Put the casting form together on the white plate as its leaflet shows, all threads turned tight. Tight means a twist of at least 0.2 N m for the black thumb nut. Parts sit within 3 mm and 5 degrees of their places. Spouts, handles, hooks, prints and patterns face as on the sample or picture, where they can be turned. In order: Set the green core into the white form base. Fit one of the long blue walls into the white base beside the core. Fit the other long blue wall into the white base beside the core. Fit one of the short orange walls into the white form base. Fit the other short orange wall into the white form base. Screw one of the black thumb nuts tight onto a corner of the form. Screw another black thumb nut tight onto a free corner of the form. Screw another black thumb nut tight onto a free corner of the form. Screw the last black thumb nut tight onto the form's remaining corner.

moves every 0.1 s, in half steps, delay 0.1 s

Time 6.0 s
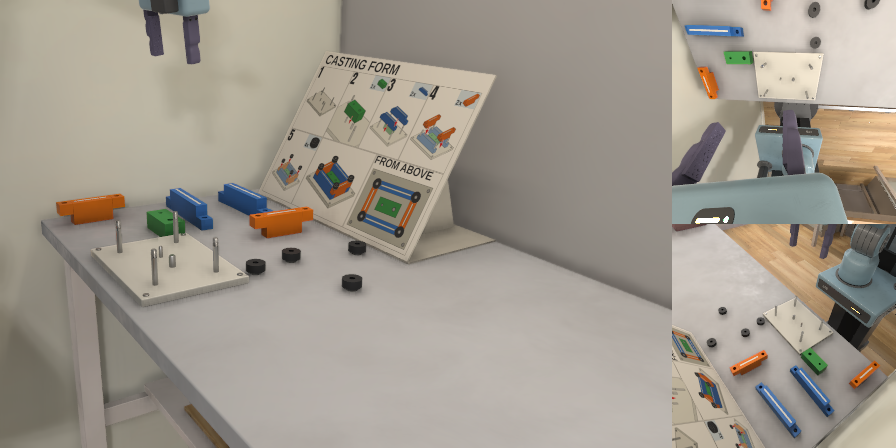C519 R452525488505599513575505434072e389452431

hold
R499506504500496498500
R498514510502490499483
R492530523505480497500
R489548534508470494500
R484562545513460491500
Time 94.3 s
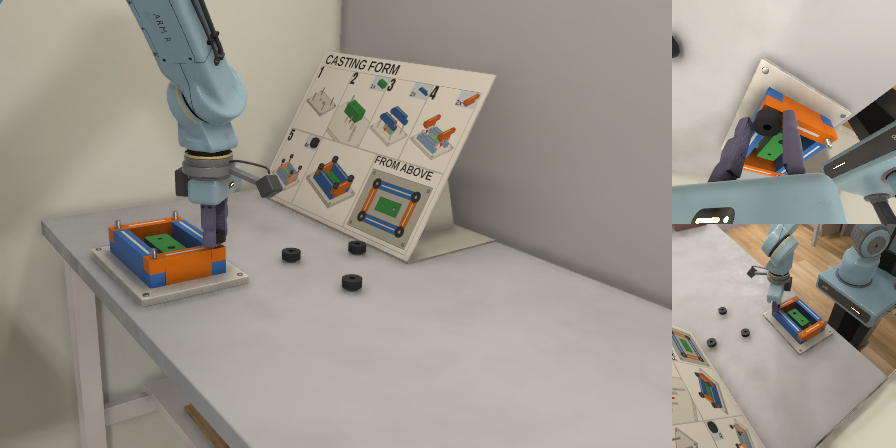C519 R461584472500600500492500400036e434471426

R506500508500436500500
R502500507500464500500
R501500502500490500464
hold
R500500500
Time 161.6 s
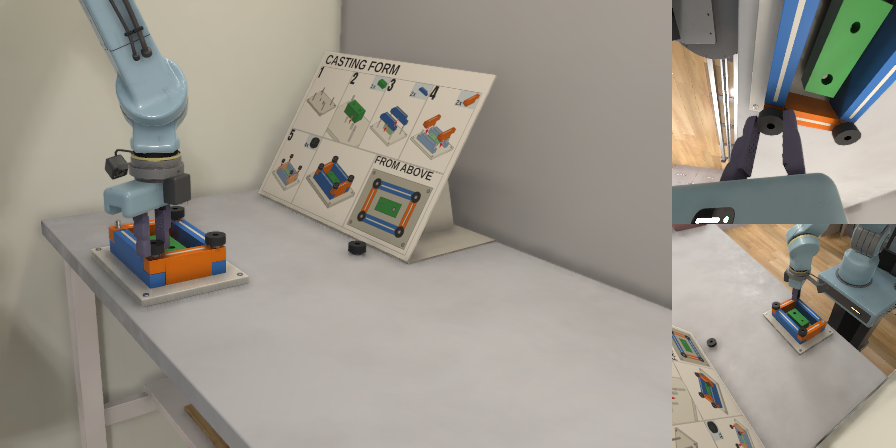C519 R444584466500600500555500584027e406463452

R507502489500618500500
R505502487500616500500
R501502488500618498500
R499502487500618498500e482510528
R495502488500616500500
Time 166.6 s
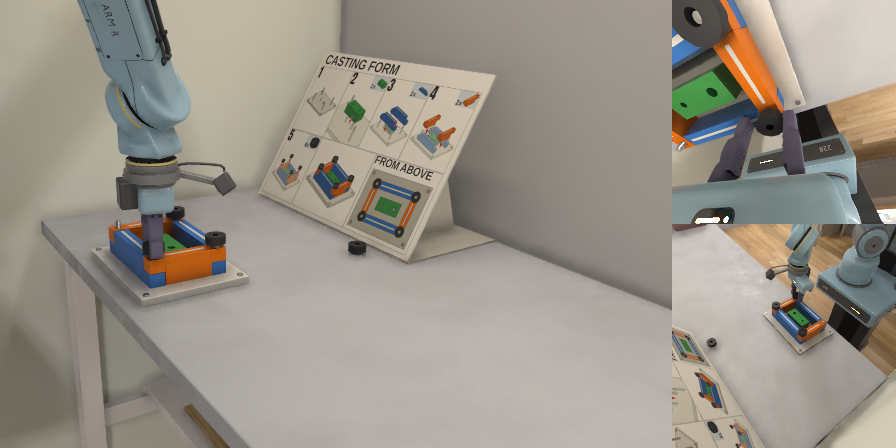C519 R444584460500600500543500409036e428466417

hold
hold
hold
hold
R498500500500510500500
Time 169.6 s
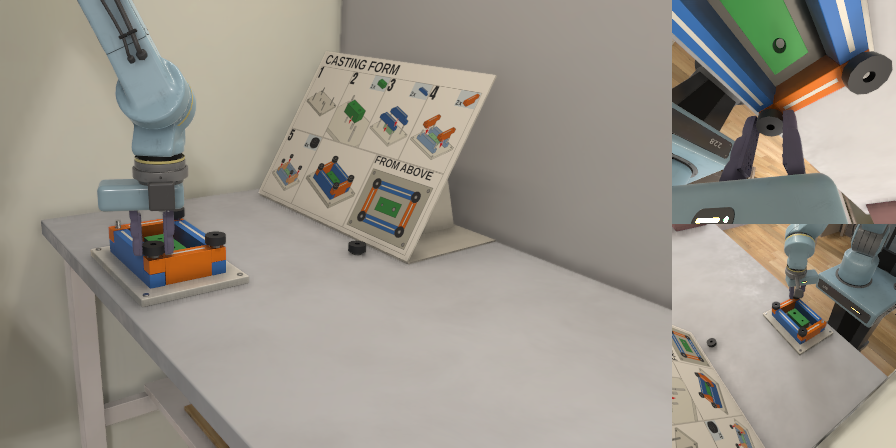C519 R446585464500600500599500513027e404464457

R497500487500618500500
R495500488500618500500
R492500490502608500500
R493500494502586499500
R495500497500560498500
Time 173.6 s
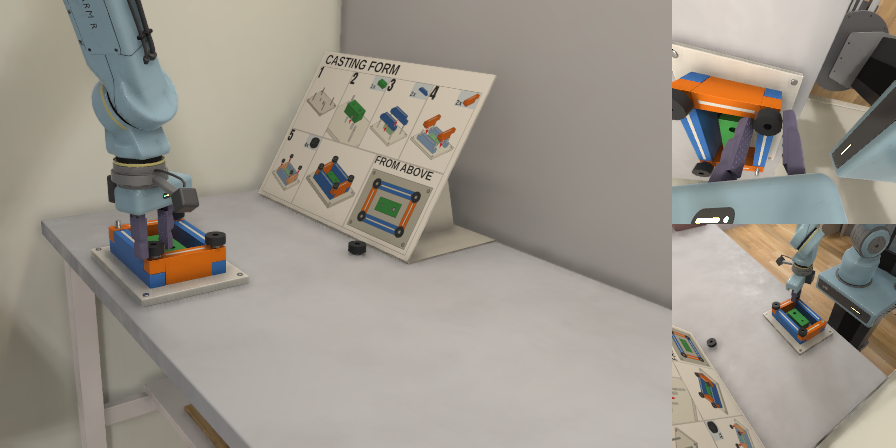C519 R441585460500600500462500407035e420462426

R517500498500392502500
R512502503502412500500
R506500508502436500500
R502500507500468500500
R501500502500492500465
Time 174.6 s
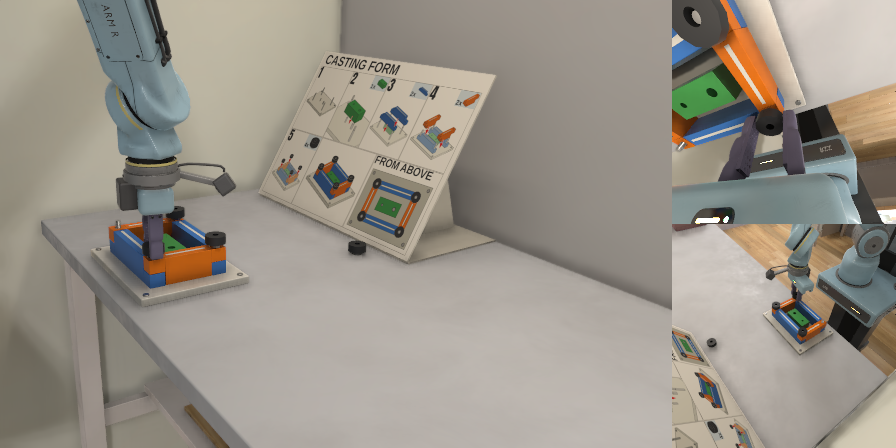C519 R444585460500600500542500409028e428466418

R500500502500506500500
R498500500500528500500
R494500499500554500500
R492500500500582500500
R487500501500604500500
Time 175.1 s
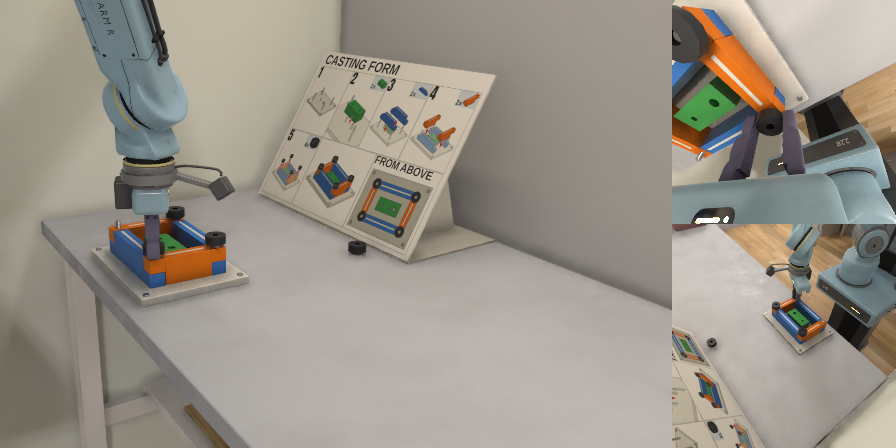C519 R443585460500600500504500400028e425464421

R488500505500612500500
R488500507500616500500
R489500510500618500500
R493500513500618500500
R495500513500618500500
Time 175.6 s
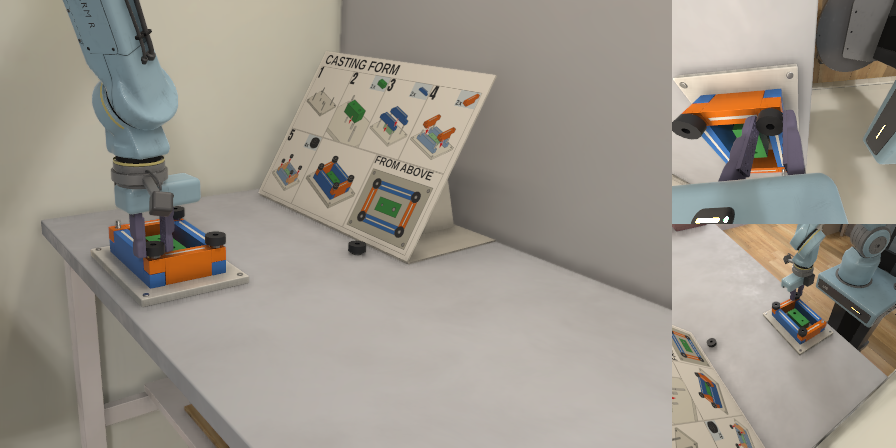C519 R440585462500600500413500451028e418461431

R498500514500616500500
R500500515500618500500
R505500514500618500500
R507500512500618500500
R510500511500620500500
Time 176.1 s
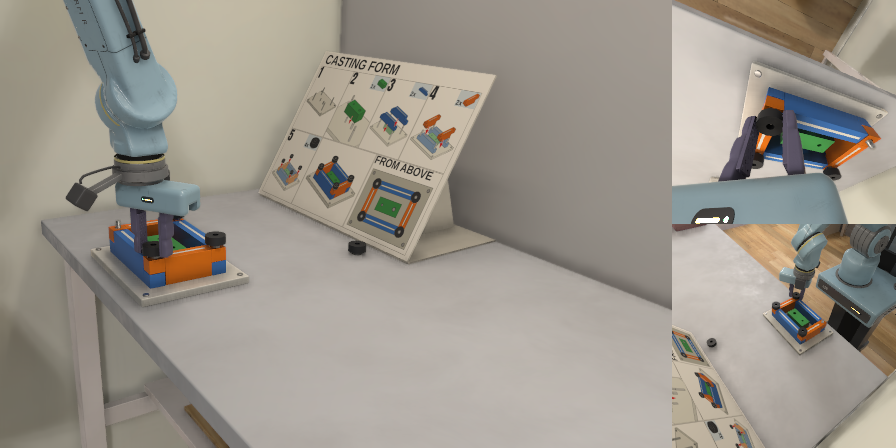C519 R439585465500600500412500547028e413461438

R512500509500618500500
R513500505500618500500
R514500503500618500500
R515500500500618500500
R515500498500618500500
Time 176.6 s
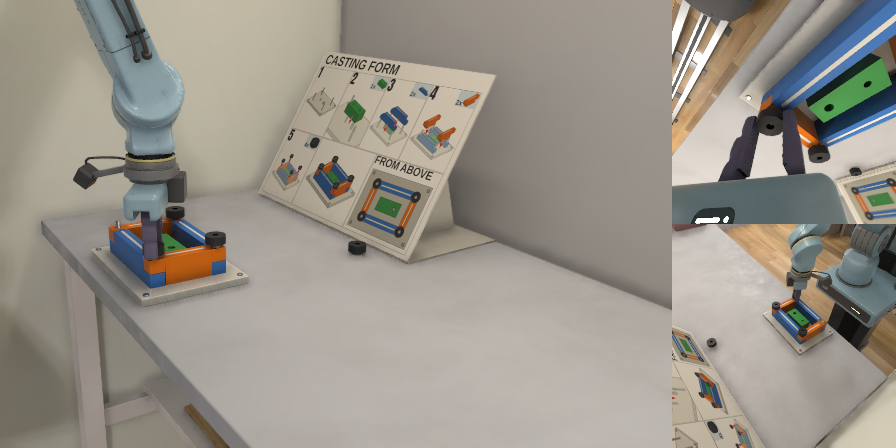C519 R443585467500600500517500599028e408462449

R512500495500616500500
R511500490500618500500
R509500490502618500500
R507500487502616500500
R503500486500616500500
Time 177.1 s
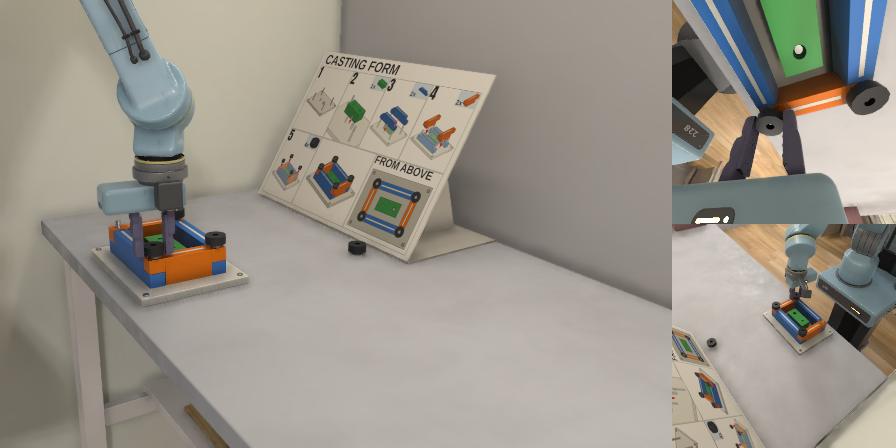C519 R446585465500600500592500539028e405464455

R501500488500616500500
R497500487500618500500e483508527
R495500488500618498500e480510528
R492500490500612498500e475512535
R491500494500594498500
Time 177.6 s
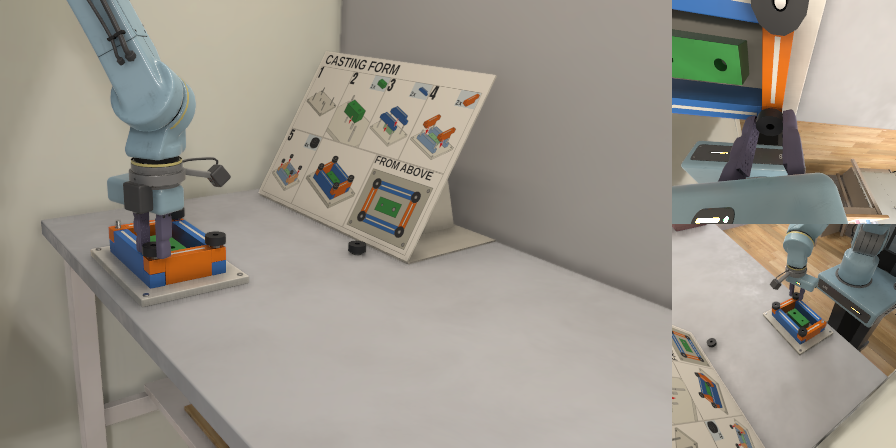C519 R445585461499600500575500434028e400467464

R495500497500566498500
R498500500500534498500
R500500502500510498500
hold
hold
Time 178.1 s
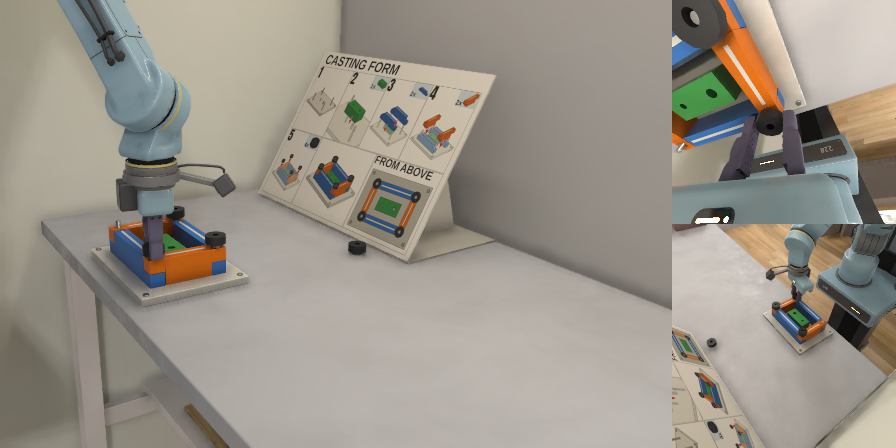C519 R444585460499600500541500409028e396469469

R501500502500498498510
R501500502500498498508
hold
hold
R502500500500484500500
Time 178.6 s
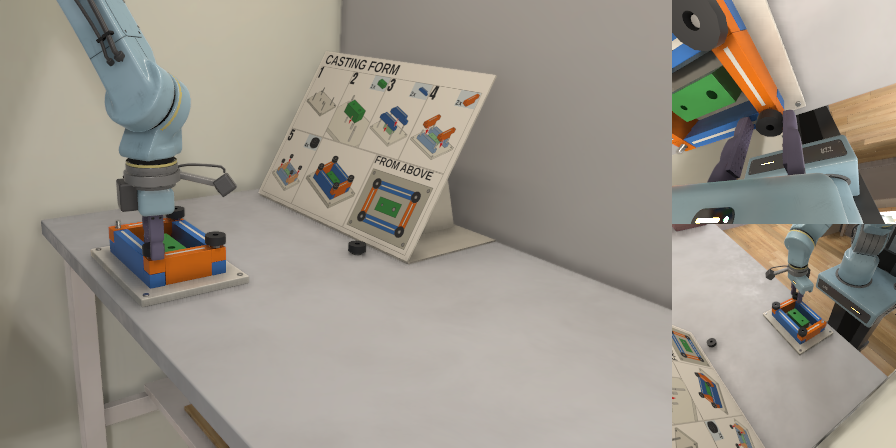C519 R444585460500600500541500409036e396469469

R504500499500460500500
R510500502500432500500
R511500507500404500500
R509500513500386500500
R507500514500384502500
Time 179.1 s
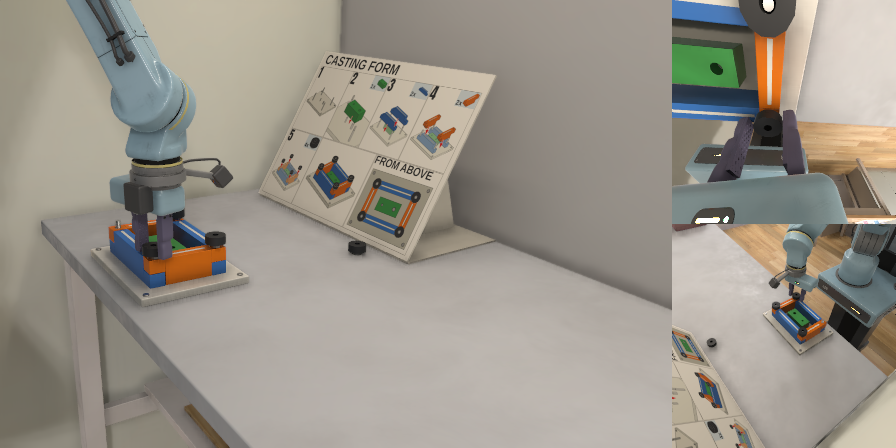C519 R446585461500600500586500448036e400467464

R504500517500382502500
R499500518500384500500
R496500515500384500500
R492500514500384500500
R488500513500384500500
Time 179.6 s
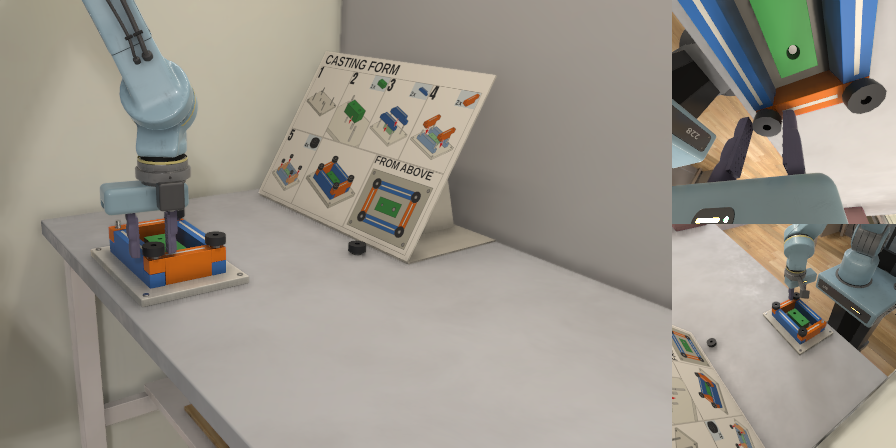C519 R446585466500600500584500555036e406464455

R485500511500382500500
R484500506500384500500
R483500502500384500500
R484500500500382500500
R485500496500382500500
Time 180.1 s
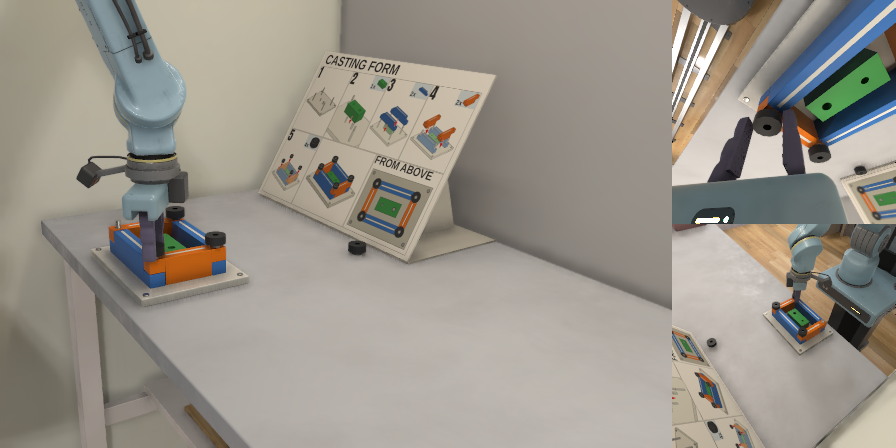C519 R442585468500600500487500599036e409462447

R484500492500384500500
R487500488500382500500
R491500485500382500500
R494500484500384500500
R496500483500384500500
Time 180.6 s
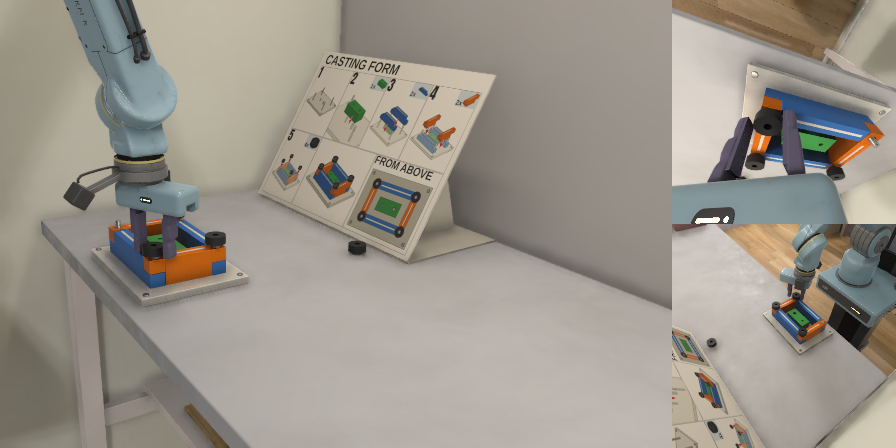C519 R439585465500600500405500530036e413461439

R500500484500384500500
R504500483500382500500
R508500484500384500500
R510500486500384500500
R513500491500384500500
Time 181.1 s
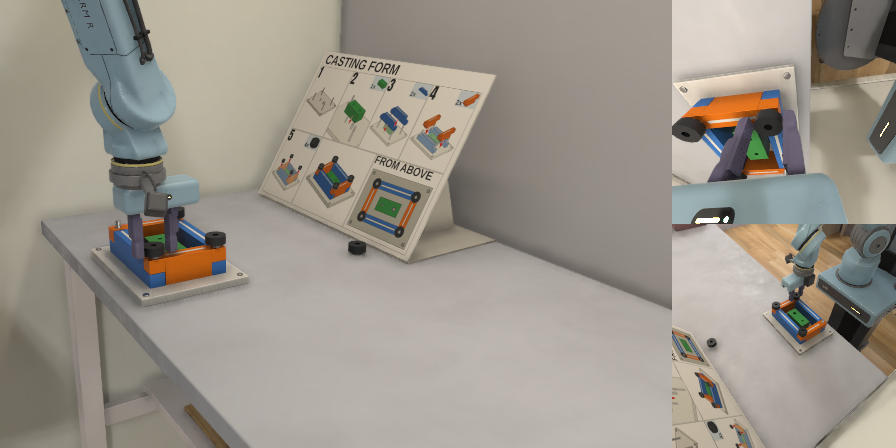C519 R440585460500600500431500427036e419462429

R516500494501386502500
R517500496500386502500
R515500500500398500500
R509500506500420500500
R506502508502446500500
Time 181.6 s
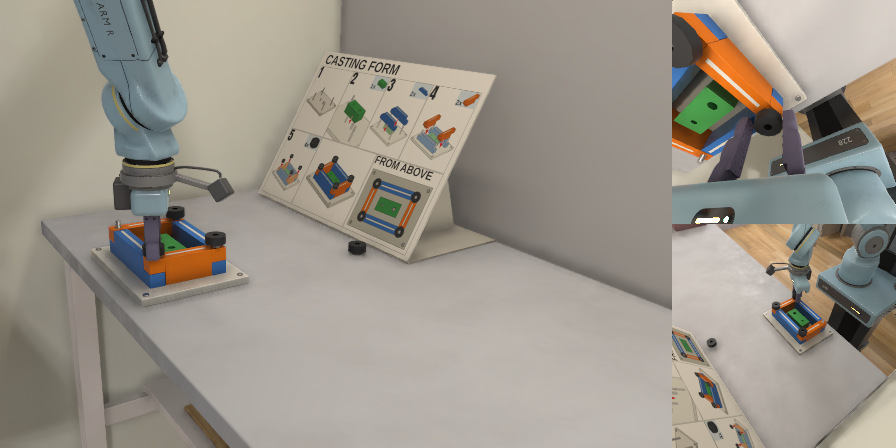C519 R444585460500600500526500404036e426465419

R503502505502476500500
R500500502500494500464
R500500502
hold
hold
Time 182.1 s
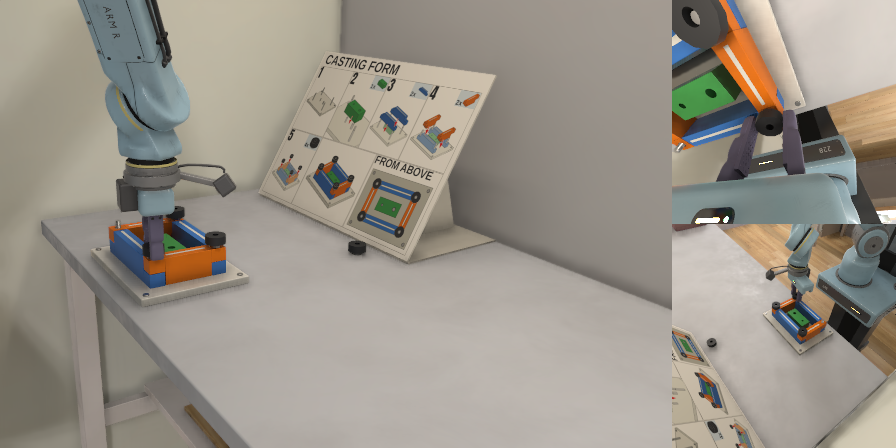C519 R444585460500600500543500410029e428466417

hold
hold
R498500501500512500500
R496500499500536500500
R492500500500562500500
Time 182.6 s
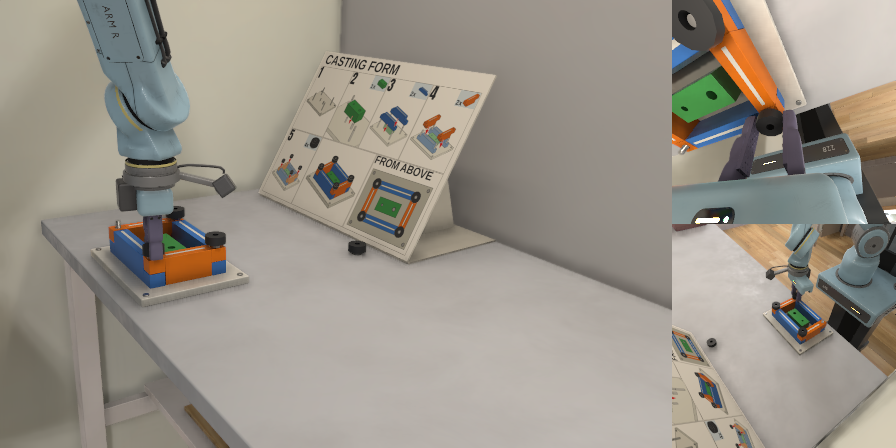C519 R444585460500600500536500407028e428466418

R490500499500588500500
R487500503500604500500
R488500505500614500500
R488500507500616500500
R491500510500616500500
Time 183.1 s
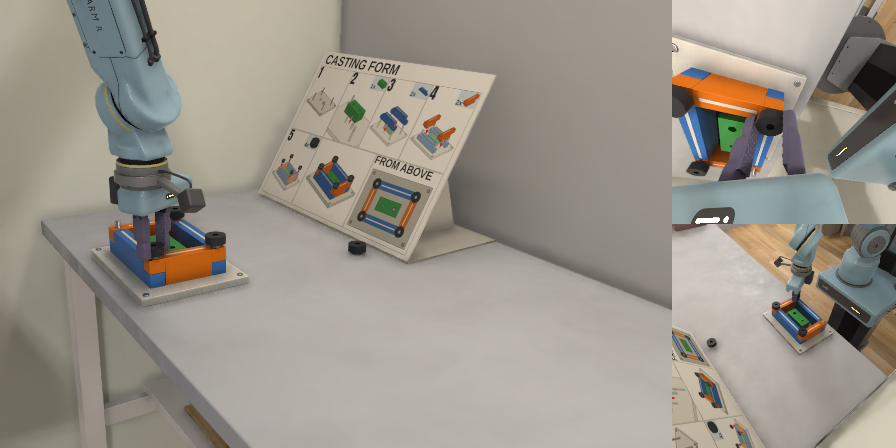C519 R441585460500600500448500415028e422463425

R493500513500616500500
R497500514500616500500
R498500514500614500500
R502500515500616500500
R505500514500616500500
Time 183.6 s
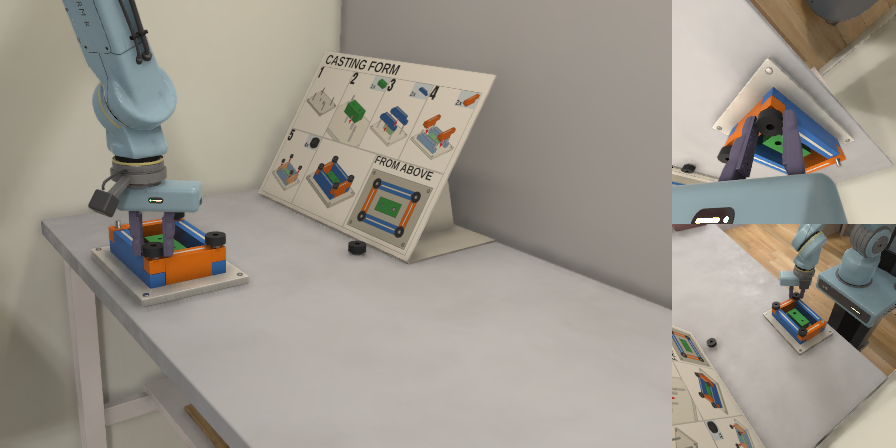C519 R439585464500600500400500508028e416461434

R507500512500616500500
R510500511500618500500
R512500509500618500500
R515500506500618500500
R515500504500618500500
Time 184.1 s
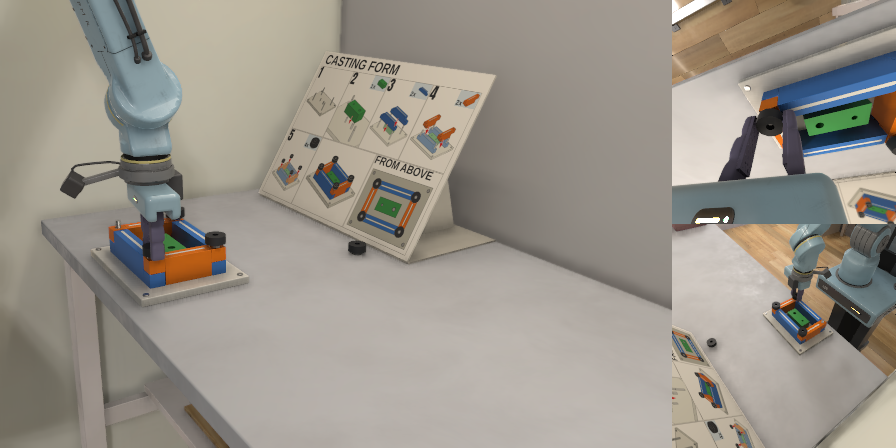C519 R441585467500600500462500592028e411462443

R515500500500618500500
R515500498500616500500
R514500493500616500500
R511500490500616500500
R509500490500618500500
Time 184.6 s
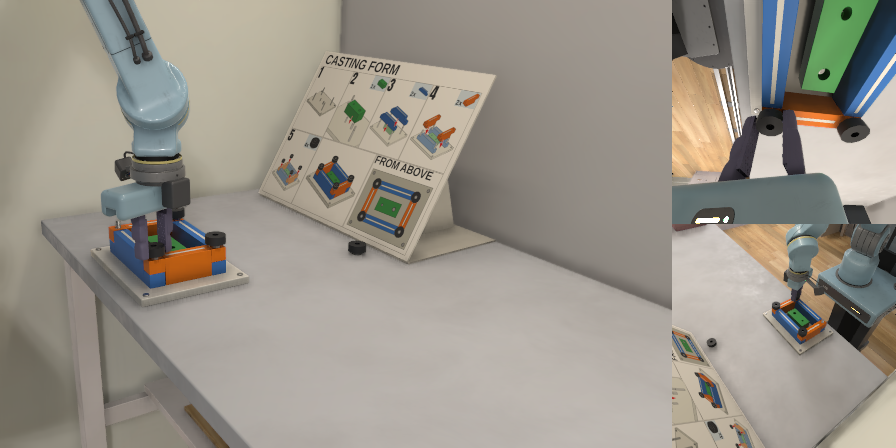C519 R445585466500600500566500575028e407463451

R507500487500616500500
R503500486500618500500
R502500486500620500500
R497500487500620500500
R493500486500620500500
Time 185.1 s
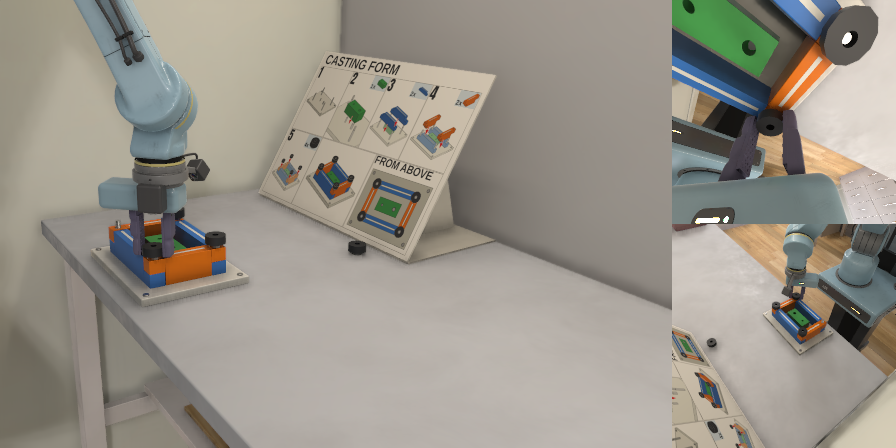C519 R446586463500600500595500468028e401466462

R491500487500614500500
R490500491500594500500e481510526
R491502496500564500500
R495502497500534500500
hold
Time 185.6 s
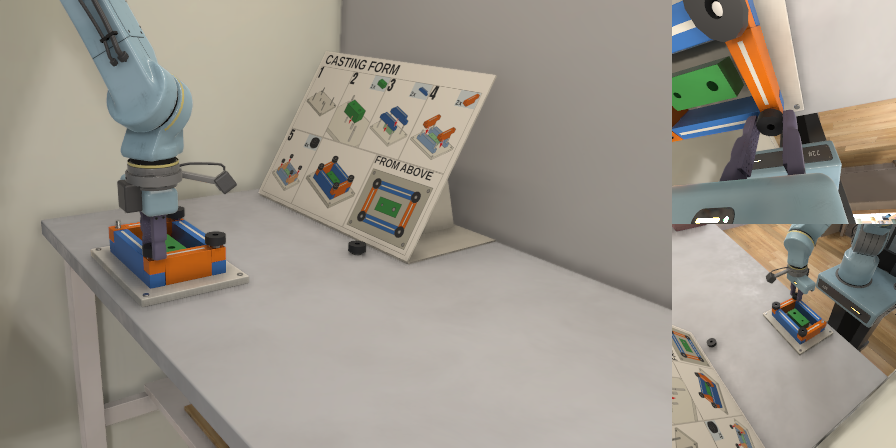C519 R444585461500600500553500415026e398468467

hold
R500502500500504500511
hold
hold
hold
R500498498
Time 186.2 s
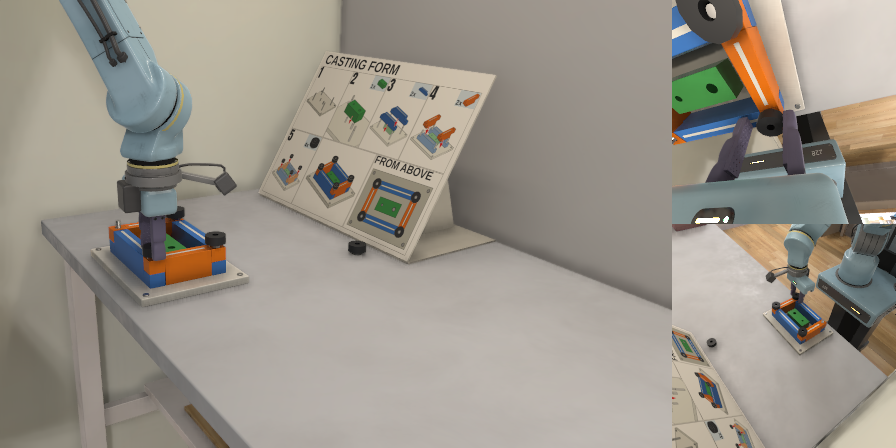C519 R444586460500600500552500414037e397468468

R501496496
R503488495
R503470497
R504454501500496500500
R512448509500482500500
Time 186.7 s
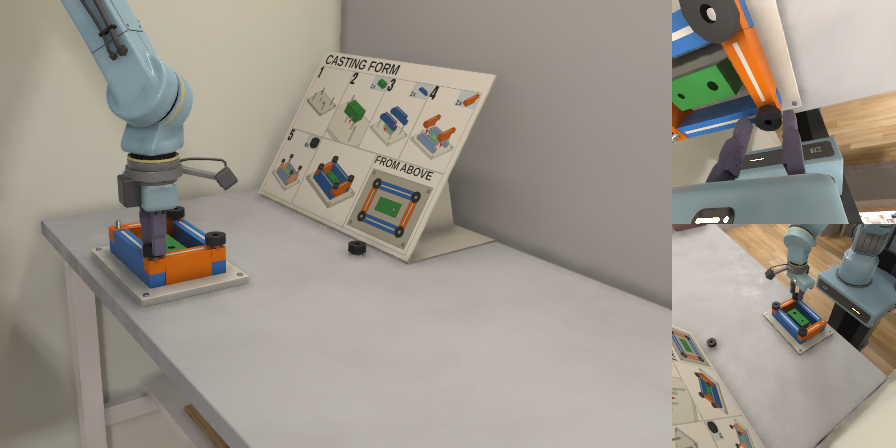C519 R445582460499600500551500414037e395467466

R526458521500460500509
R543480532500434500500
R555498541498416500500
R562510547498404500500
R566516550500398500500
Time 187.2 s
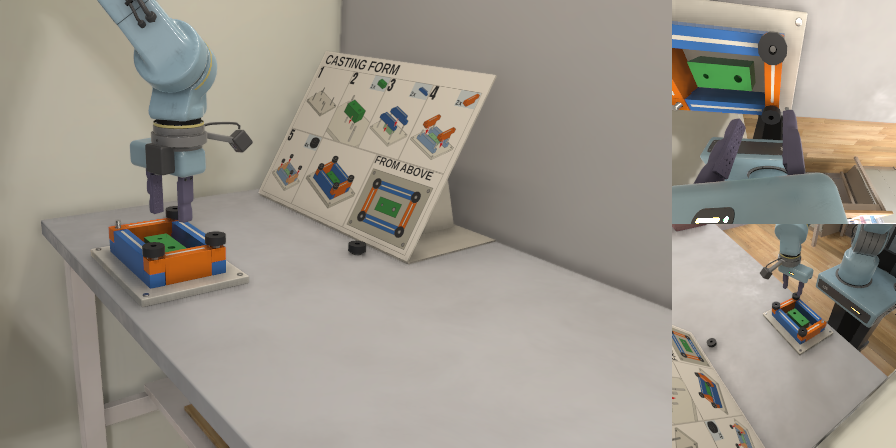C519 R454574466500600500585500447046e397465462

R568516550500396500500
R567516552500396500500
R566516550500398500500
R568516550500396500500
R567516552500394500500
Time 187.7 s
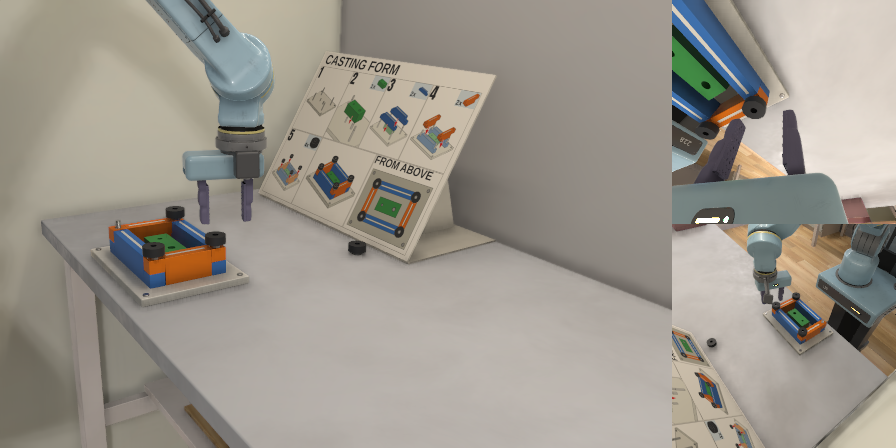C519 R472578481500600499591500541046e414473464

R565516552500394500500
R566516550500398500500
R566518550500396500500
R566518550502398500500
R567516552502396500500
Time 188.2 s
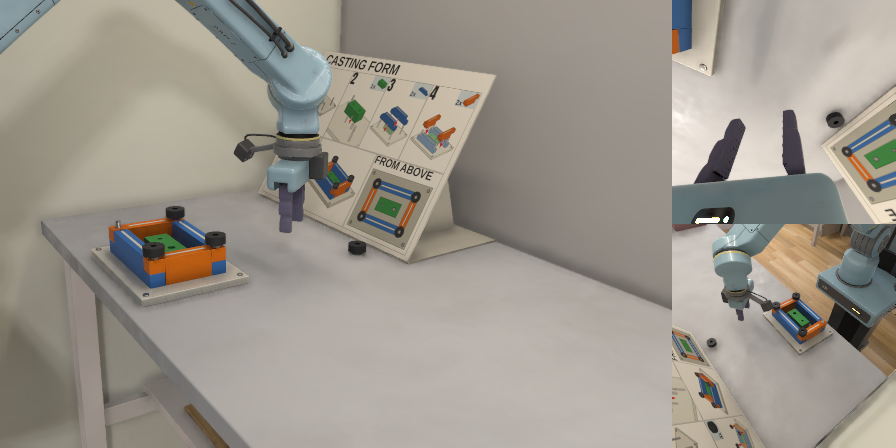C519 R490583495499600499515501599046e431485463

R566518550500396498500
R558520546500404498500
R548524539500422500500
R534526527500444500500
R519524515500468500500
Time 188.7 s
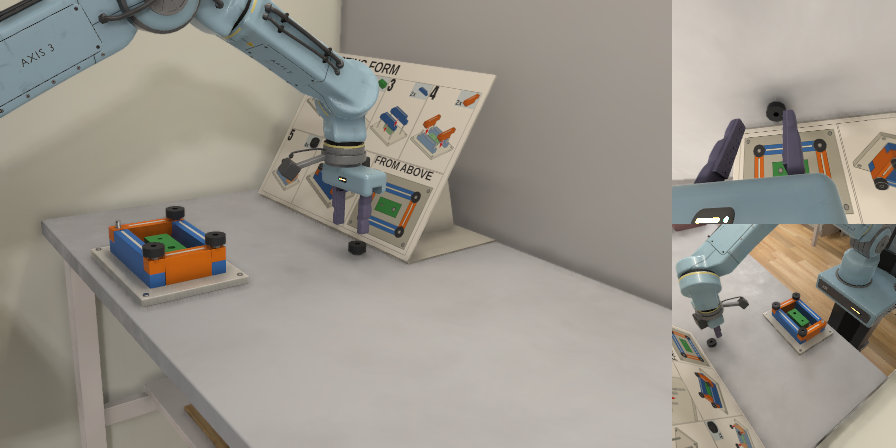C519 R507588508499600500432500573046e447503464

R507514506500488498500
R501506502
hold
hold
hold
hold
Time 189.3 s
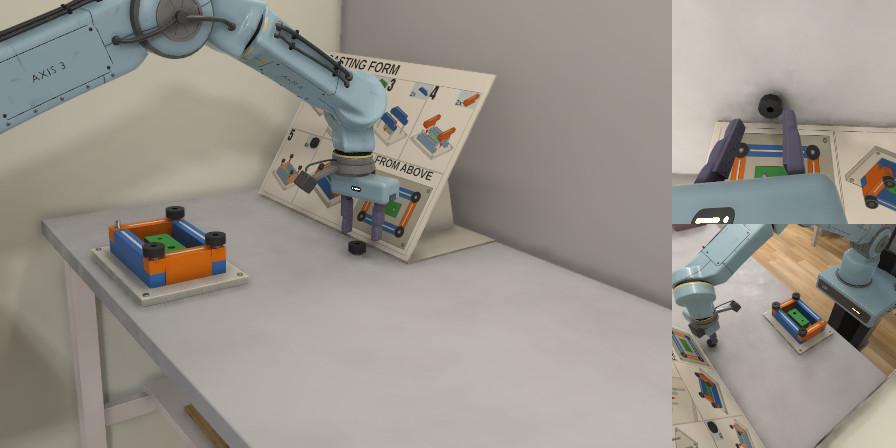C519 R509591510500600500422500562046e449508465

R500510500500498502500
R500520500
R500528498500498500500
R500528498
R500520498
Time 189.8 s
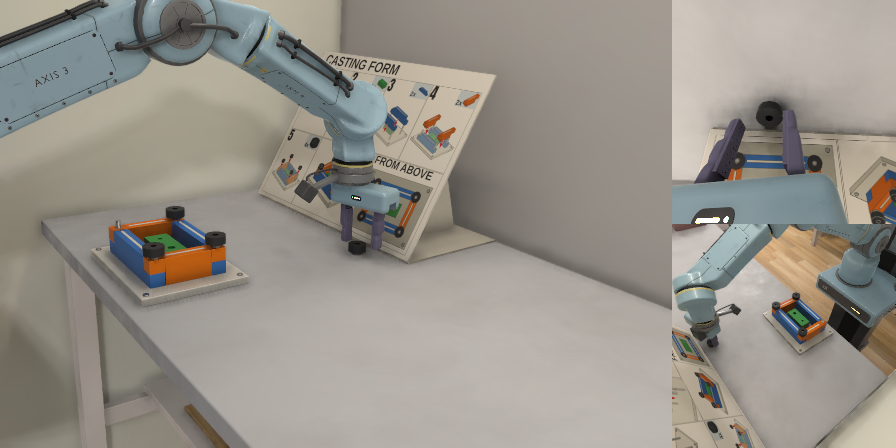C519 R509596510500600500421500561046e450511465

R502512499
hold
hold
R500500500500498500460
R500500500500498500460
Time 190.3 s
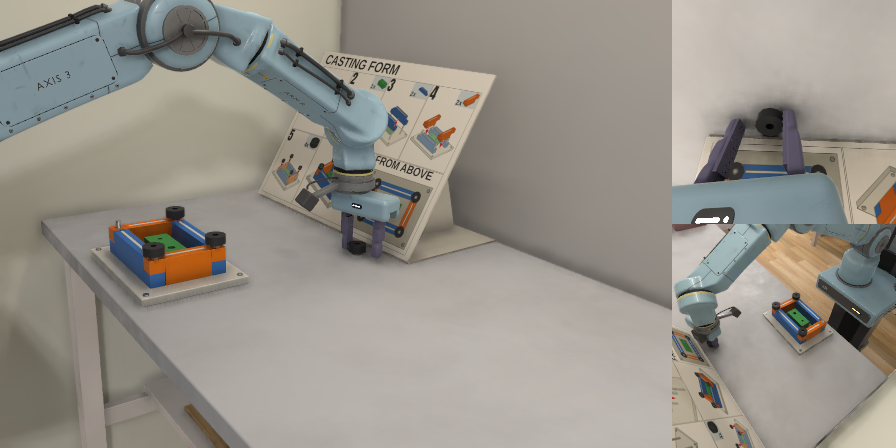C519 R509598509500600500421500561046e451512465

R500500500500500500460
R500500500500502500466
hold
hold
hold
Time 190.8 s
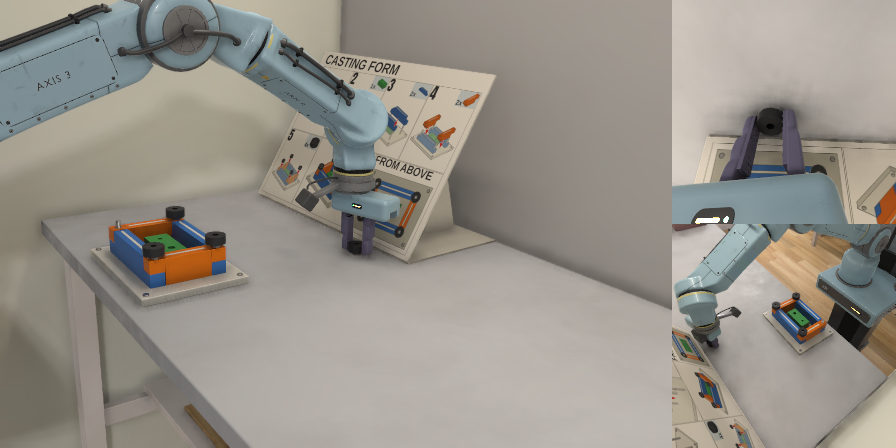C519 R510598509500600500421500561027e451512465

hold
R498490500500496500500
R492480500500492500500
R476472496500476500500
R457468491500454500500
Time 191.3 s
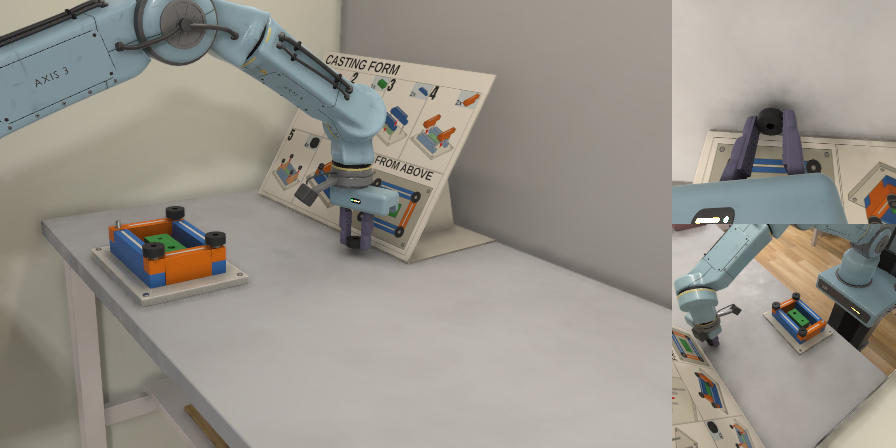C519 R508595509500600500418500557027e450510465

R436468484500430500500
R416474480500412502500
R408478480500404502500
R406480480500402500500
R404480479500398500500
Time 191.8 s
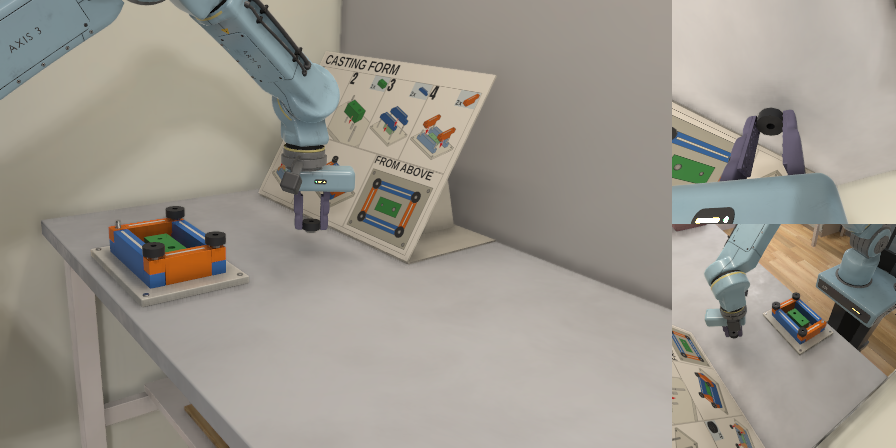C519 R485587504500600500403500475027e442488454

R405480477500398502500
R407482478500398502500
R406480480500400500500
R406480480500400500500
R404480479500398502500
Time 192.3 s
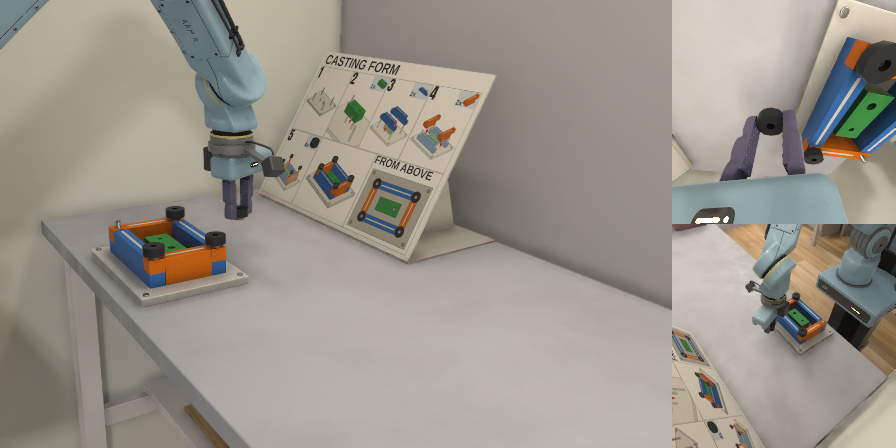C519 R461582498501600500458500409027e435477446

R406480480500398502500
R406480480501398502500
R408482480501402502500
R412486481500406502500
R425496485500420502500
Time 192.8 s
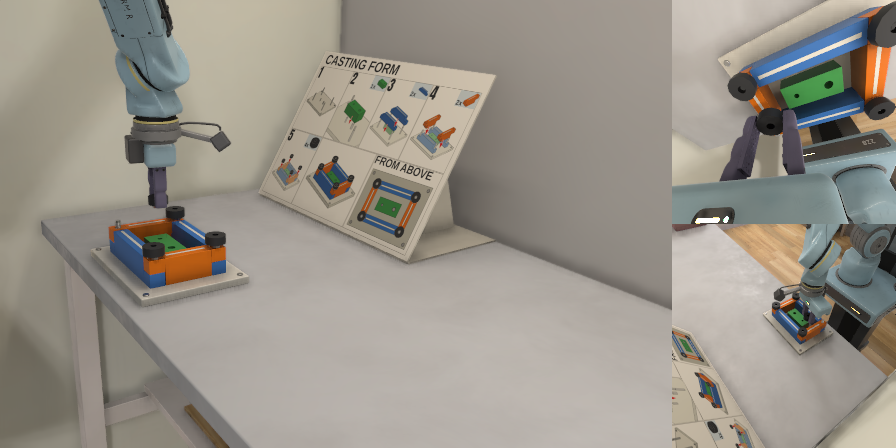C519 R435577492500600501551501414027e427468437

R447504488500442502500
R470510494500468502500
R486512498500486500500
hold
R500502500
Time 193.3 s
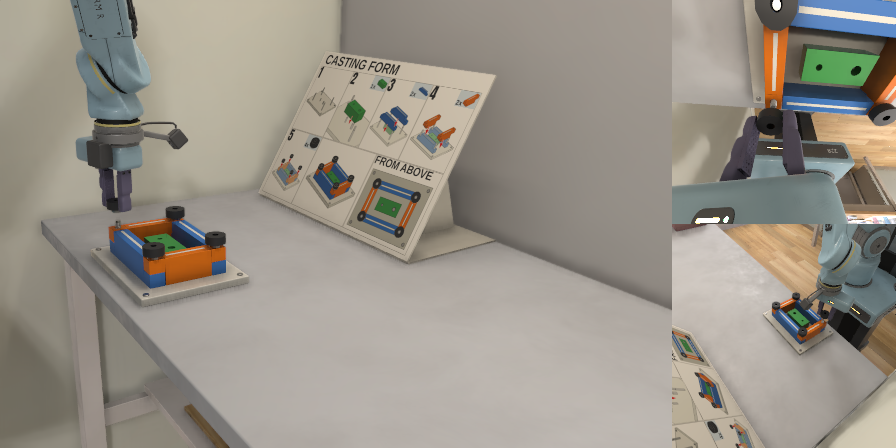C519 R425579490499600500580501440027e425467435

hold
hold
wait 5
R500504500
R500506500
R502508500
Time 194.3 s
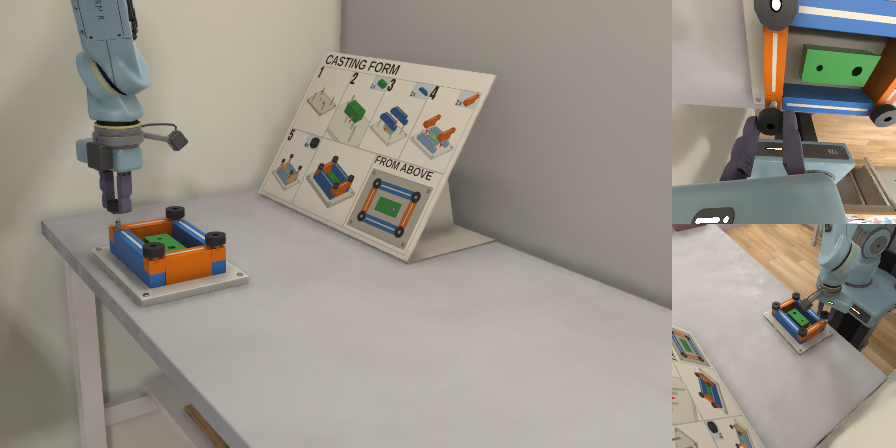C519 R425579490499600500580501440027e425467436

R500510500
R500514500500498500500
R500516500
R500514500
R500512500
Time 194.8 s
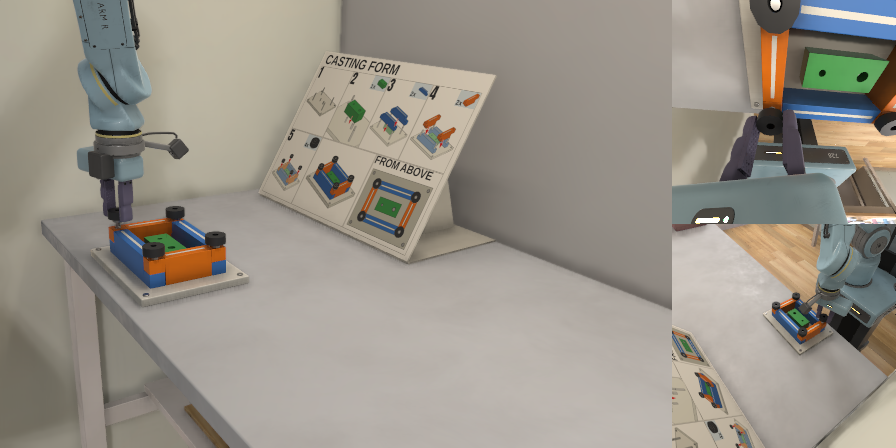C519 R425582490499600500580501440027e427468438

R500510500
R502506500
hold
hold
R500504498500526500500
R497504497500554500500
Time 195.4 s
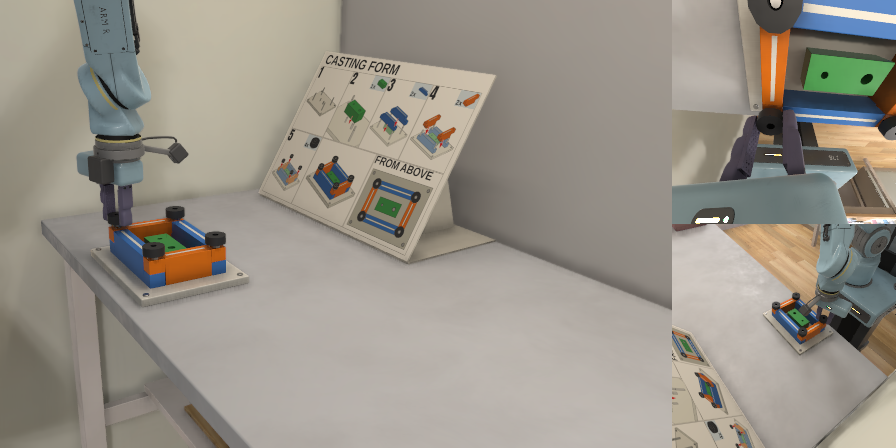C519 R425584490499600500580501440027e427469439

R493504496500582500500
R491504496500602500500
R488504497500612500500
R487504501498614500500
R489504503498616500500
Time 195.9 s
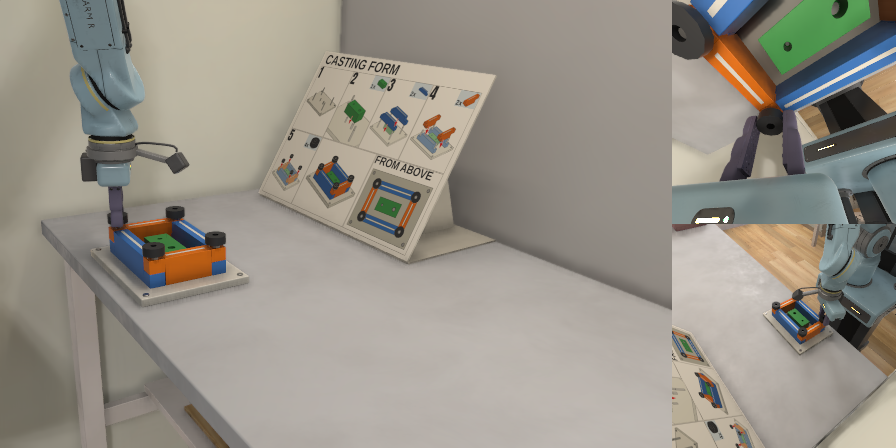C519 R423584489500600501514501401027e419466443

R488504505500618500500
R490504508500618500500
R493502513500618500500
R495502513500622500500
R496502515500620500500
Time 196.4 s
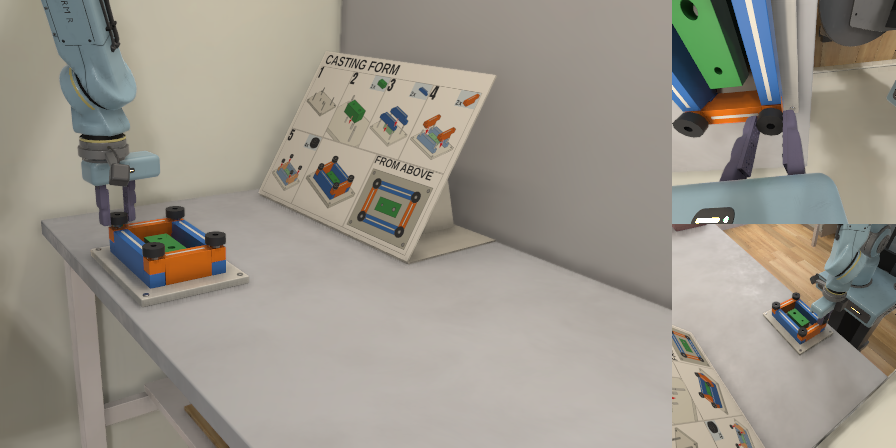C519 R419584490500600500419500442027e409463449

R500502515500620500500
R504502516500620500500
R507502514500620500500
R509502513500620500500
R512502511502620500500
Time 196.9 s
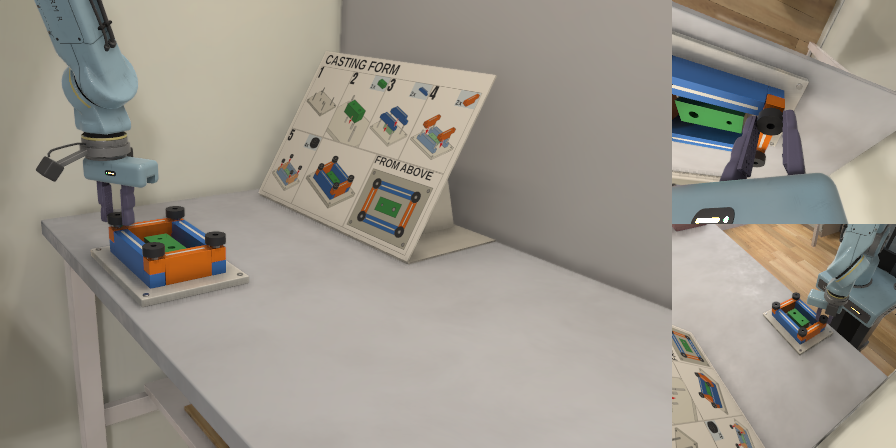C519 R419584494500600500413500549027e400463456

R514502508502618500500
R515502506502620500500
R516502502502620500500
R516502500502618500500
R516502496502618500500
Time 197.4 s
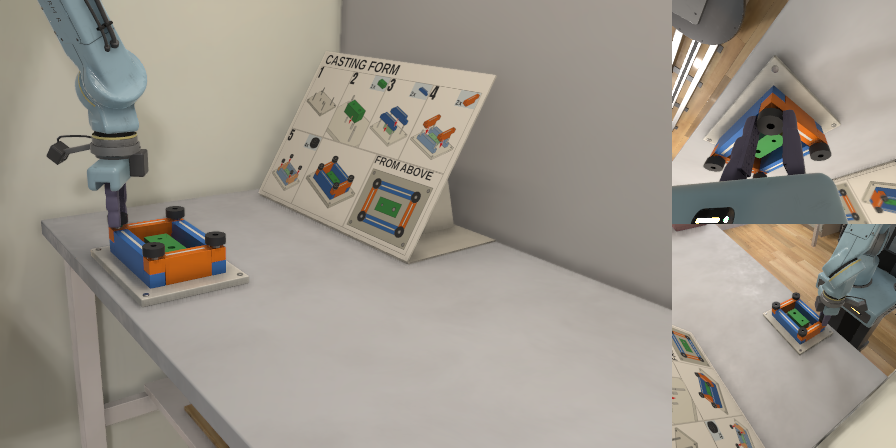C519 R422584495500600500507500600027e393464463

R514502493502620500500
R511502490502618500500
R509502490502618499500
R505502487502618499500
R503502488502618499500
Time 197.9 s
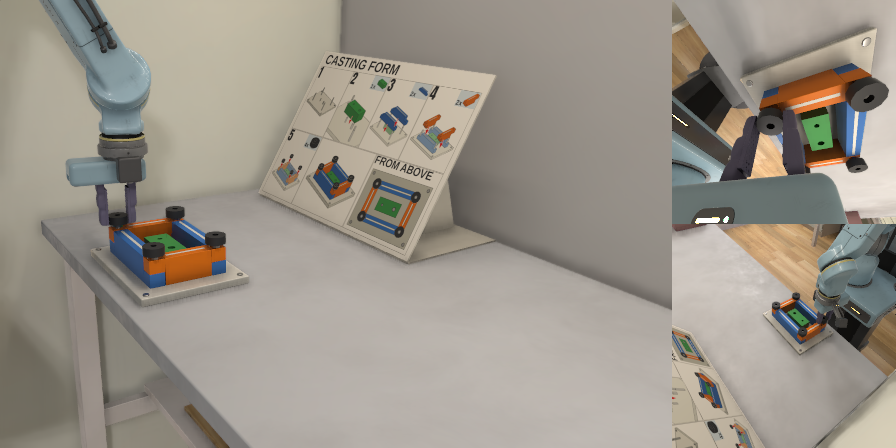C519 R425585493499600500593501537027e386466469

R499502487500618498500
R499502489500600498500
R498502493500572498500
R499502498500542498500
R500502500500516498500
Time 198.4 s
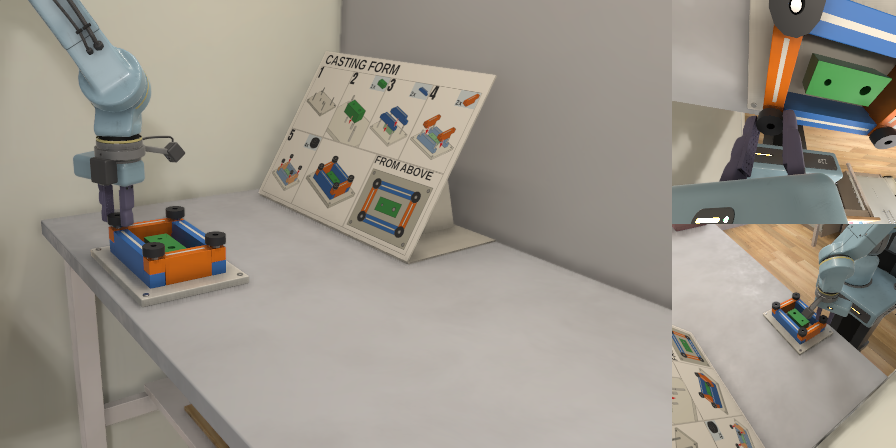C519 R425585490499600500584501446027e377470475

hold
hold
R501502502500500498510
R501502502500500498509
hold
